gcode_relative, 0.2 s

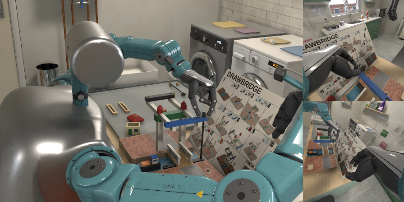R 507 -275 292, -27 27 -93, 71 71 0, 32, tips 15 23 124, 21 70 125, 4 70 125. L 503 39 197, -18 -52 -83, -94 35 -2, 8, tips 15 -31 124, 16 -63 125, 7 -45 63. Base. Camera -40 -856 673, 35 85 -39, 93 -38 1

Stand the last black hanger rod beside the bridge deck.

T2 G91 G1 X0.0 Y0.0 Z1.0 A0.0 B0.0 C0.0 S9.2
